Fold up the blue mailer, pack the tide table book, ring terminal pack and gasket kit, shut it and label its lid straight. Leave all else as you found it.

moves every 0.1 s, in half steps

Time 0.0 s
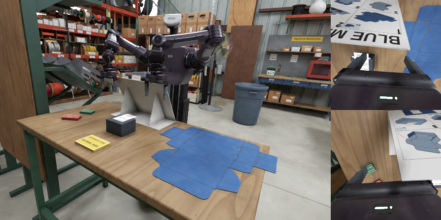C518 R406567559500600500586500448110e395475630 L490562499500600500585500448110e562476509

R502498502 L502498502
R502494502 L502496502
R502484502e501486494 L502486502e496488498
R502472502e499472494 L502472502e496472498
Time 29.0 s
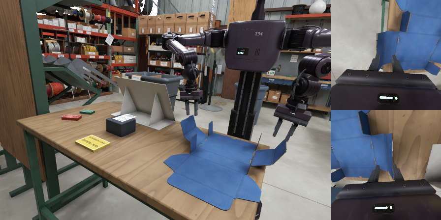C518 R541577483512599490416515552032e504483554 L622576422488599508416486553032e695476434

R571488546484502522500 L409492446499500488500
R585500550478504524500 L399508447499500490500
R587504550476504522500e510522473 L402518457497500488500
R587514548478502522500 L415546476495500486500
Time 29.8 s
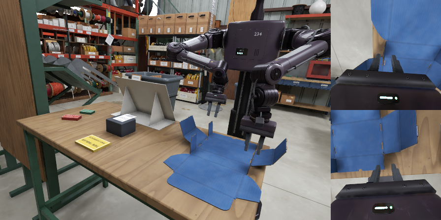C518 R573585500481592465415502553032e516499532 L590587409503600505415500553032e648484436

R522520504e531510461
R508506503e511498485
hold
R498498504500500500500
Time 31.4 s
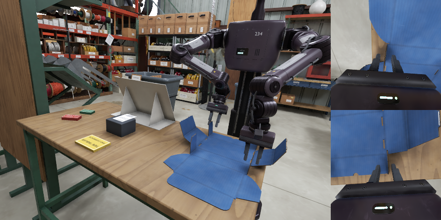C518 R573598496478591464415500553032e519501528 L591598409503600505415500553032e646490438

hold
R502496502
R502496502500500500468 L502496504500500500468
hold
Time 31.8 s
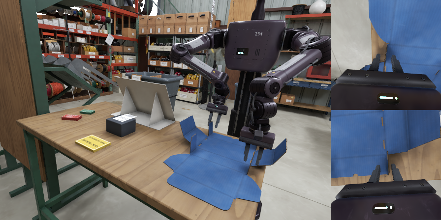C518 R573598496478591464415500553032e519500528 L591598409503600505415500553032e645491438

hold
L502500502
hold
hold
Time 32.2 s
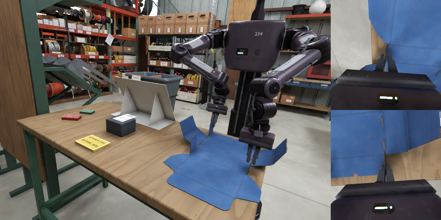C518 R573598496478591464415500553002e519500528 L591599409503600505415500553004e645491438

hold
hold
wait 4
R500500504 L502496502
hold
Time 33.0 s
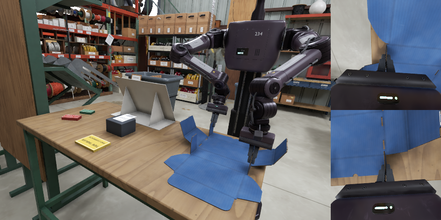C518 R573598496478591464415501553002e519500528 L591598409503600505415500553002e645491438

hold
L500498502
hold
R500500502502500500500 L502498502496500500500
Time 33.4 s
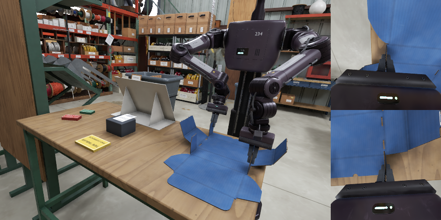C518 R573598496478591464415501553002e519500528 L591598409503600505415500553002e645491438

R496496498513500493500 L507494505487500507500
R493490493527500485500 L511486511473500517500
R491490489534500481500 L513484515468500521500
R491490485534500479500 L511486515466500523500e573482481
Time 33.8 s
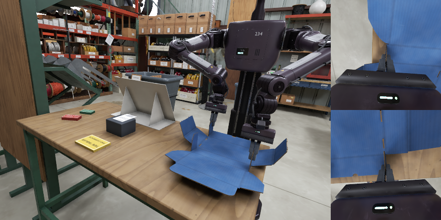C518 R572596494489598483415500552002e516495529 L593596411491598485415500553002e659488434

R488492483534502477500 L512486517466502523500e563486488
R486492483536502477500 L510488521464502523500
R484496481536502477500 L510492523464502523500
R486498479536502477500 L512494525464502523500
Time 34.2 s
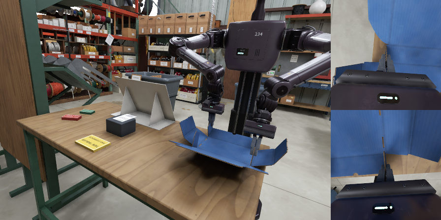C518 R569594490507599511415500552002e516492528 L595594415475587458415501552002e672487432

R484502477538502476500e527498461 L515496527462502526500
R484506475534502479500e537496448 L515500529466502523500e522514504
R484512475e529498461 L517506529e518516504
R481518474496502502500 L517514529502502498500e518518504
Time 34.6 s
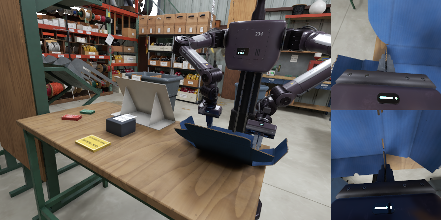C518 R567593486519593531415500552003e522490519 L598593419465573441414500551002e678489433

R479524470479502512500 L515522537519504488500
R479530466468504521500 L516530545530506481500
R479534464462504526500 L519538548536508479500
R479538466460504524500 L520544546536508479500
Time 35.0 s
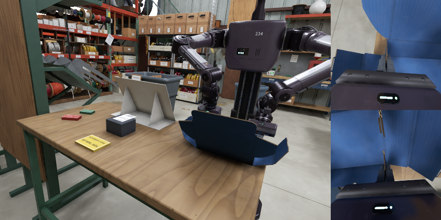C518 R563596480509598515414500552002e520490521 L601595423471582451414500551002e681491434

R481540470462504524500 L518548543529506483500
R481542474464504521500 L515550537519506488500
R486542477470504521500 L511548531515506491500
R491538485475504516500 L508544521
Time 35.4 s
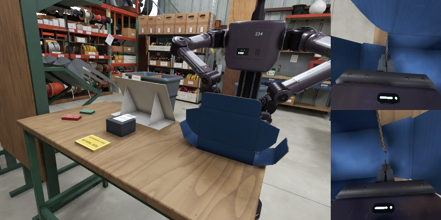C518 R560602474495599490415501552003e518491524 L605600429477589460414501551003e681494434

R495530492 L503536514
R498520498495502507500
hold
hold
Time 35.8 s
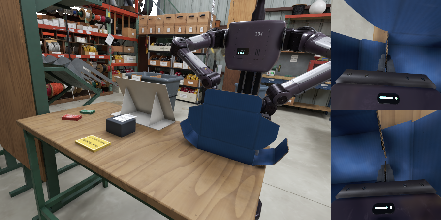C518 R559603474493599487415501552003e518492524 L605602431477589461414500552003e680495434

hold
hold
R500510504496502504537
R500504504
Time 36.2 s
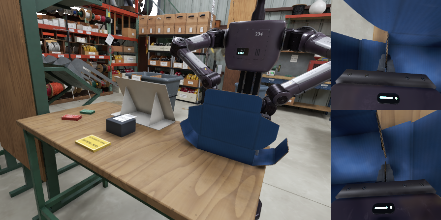C518 R559603474492599486415501553002e518492524 L605602431477589462414500552002e680495434

hold
R500498502498500502540
R505454506
R509416513498504500518e483452508
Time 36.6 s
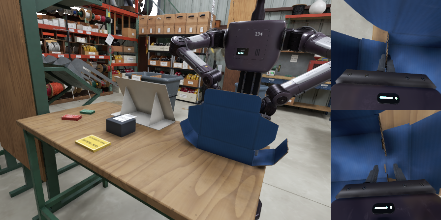C518 R560597475491598485415500553049e517491525 L605603430477590462415500552002e680495434

R510418517500524498500e486458505
R507438515502546496500e494480503
R505466514503562494500
R505486512503568492500
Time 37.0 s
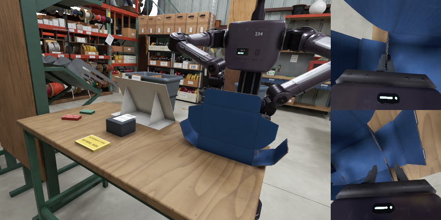C518 R562585478491599490440503580050e515485526 L605603430477589462415500552002e680495434

R507494511501570492500
R505494512501572492500
R507494511501572492500e500498498
R507494511501570490500e502490496
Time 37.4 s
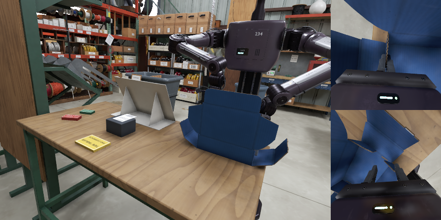C518 R563584480493600495490504599050e515488527 L605603430477589462415500552002e680495434

R507494511503570492500e500488496
R507494509503570492500e498486498
R507494509501566492500e496494504
R505496510501558492500
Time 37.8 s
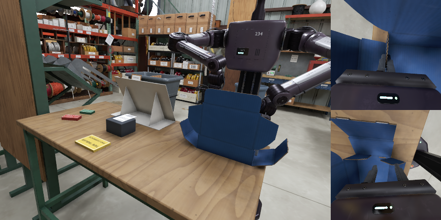C518 R564583482498600499540501591050e515485527 L605603430477589462415500552002e680495434

R503498508502540496500
R502498504500520498500
R502500502500506498500
R500500500
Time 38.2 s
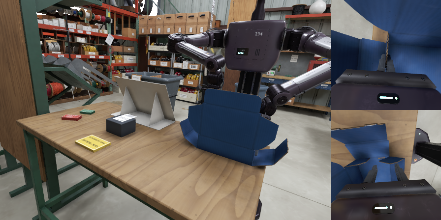C518 R565582483500600500553500585050e514487529 L605603430477589462415500552002e680495434

R500500500500500500500
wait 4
R500500500
R498500498
hold
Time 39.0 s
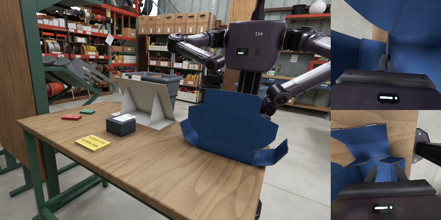C518 R565583483500600500553500585050e514487529 L605603430477589462415500552002e680495434

R500500500
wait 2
R503518506500498500500
R503534506
R493530493500498500500
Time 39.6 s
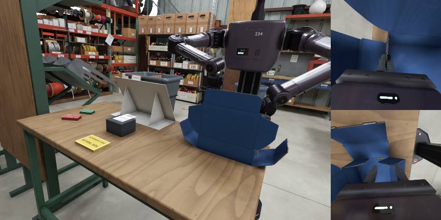C518 R565586483500600500552500585050e515489529 L605603430477589462415500552002e680495434

R484516475
R477516466
R477520464
R477526466
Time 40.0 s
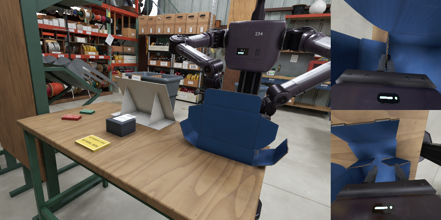C518 R561588477501600501552499586051e516489526 L605603430477589462415500552002e680495434

R477530468
R475538468
R484538479
R491530493
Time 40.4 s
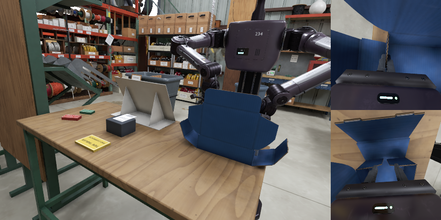C518 R557592469501600501552499585048e518491523 L605603430477589462415500552002e680495434

R498522504
hold
hold
L500506504506502497524
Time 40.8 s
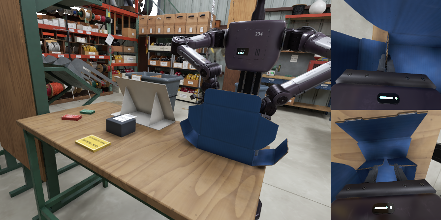C518 R557592469500600500552500586047e519491523 L605603430477590462415500552002e680495434

L503494506
L509452515
L518408524504500500504
L543402514511500505500
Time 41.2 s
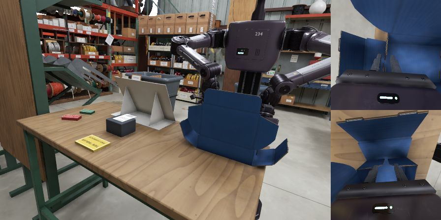C518 R556592468500600499552501586048e518491524 L608590434476591465415498553026e685490434

L568418498519500512474
L587440480528500516500
L598460469532502517500
L596484457532504517500
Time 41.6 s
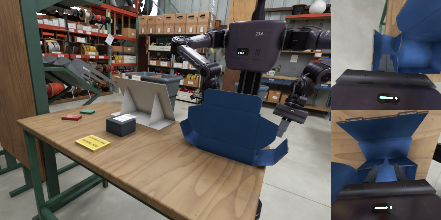C518 R556592469499600499552501586048e518491524 L628578429465592484417478551000e715480444

L588508452529504513500
L559536464521502508500
L529554483511502505500
L512544495
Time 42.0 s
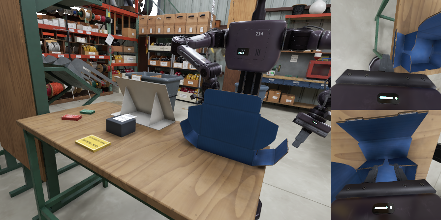C518 R557592468500600499552501586048e518491524 L639587422459591497420466549000e723480451

L506522497
hold
hold
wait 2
L498500500
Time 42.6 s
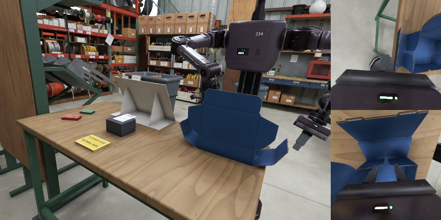C518 R557592468500600499552501586048e518491524 L640588422459591496420466549000e723480451

L494500501
L494500501e491494491
Re505504493 L496500500e493494493
hold
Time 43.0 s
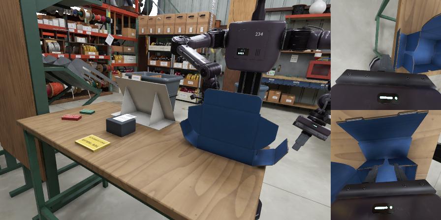C518 R557592468500600499552501586048e518490523 L639588421459591496420466549000e722480450

hold
L477496514500500500530
L456492528500498500540
L445480535500500500540
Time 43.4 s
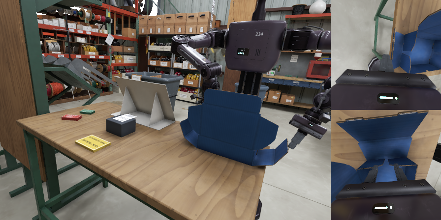C518 R557592468499600499552501586048e518490523 L635588424459591496419466548000e720480448

L443468535500500500540
L439470538500500500540
L435482540500500500540
L433496540500500500537
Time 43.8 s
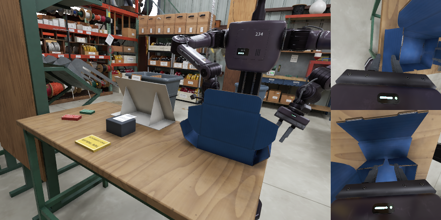C518 R557592468499600499552501586048e518490523 L622582432459591496419466548038e714481444

L437506538
L445518535
L454530528502500500494
L470544519e454522484
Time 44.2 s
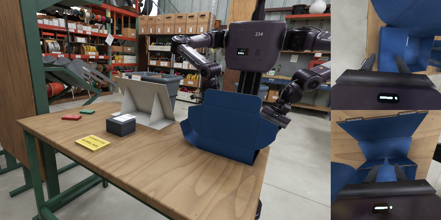C518 R557592468500600499552501586048e518490523 L610586439459591496419466548060e704485438

L483552512498500496484e457520486
L496558504488500481500
L504560498479500466480
L505556491467500467500
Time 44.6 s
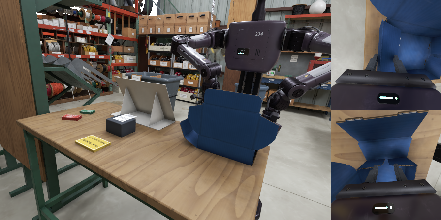C518 R557592469500600499552501586046e518490523 L608597441470595489416480550041e690490435

L506552483459498474490
L503530486471498489460
L507514487484498497500
L505506489
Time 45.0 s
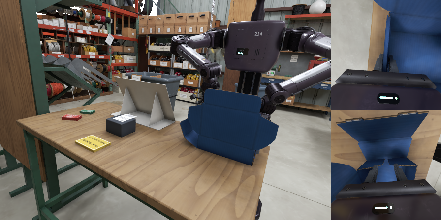C518 R556592469500600499552501586047e518490523 L609604438482593469414500551011e680495434

hold
hold
hold
hold
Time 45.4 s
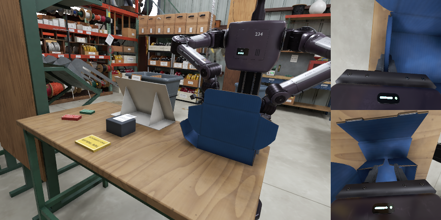C518 R556592469499600499552501586047e518490523 L609605438481593468414500551009e680495434

hold
hold
L496508496492500501506
L497516494486500499500
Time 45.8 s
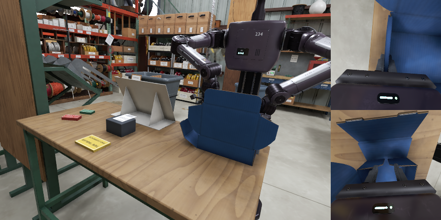C518 R556592469499600499552501586047e518490523 L609605438481593468414501552009e680495434

L499524494484500496500
L501532494485498489500
L504532496491498487506
L504534496491498485500
